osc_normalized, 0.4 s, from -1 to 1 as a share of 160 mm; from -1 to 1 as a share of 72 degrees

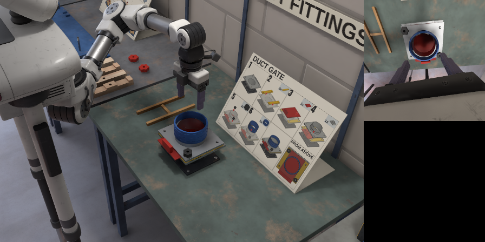R 575 -165 243, 0 -1 -100, 14 -99 1, 79. Base. Camera -21 -1007 1030, 42 63 -65, 83 -55 1

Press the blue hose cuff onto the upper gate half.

[-0.217, 0.004, 0.343, 0.000, 0.000, 0.000, -0.99, 0.000, 0.000, 0.000]
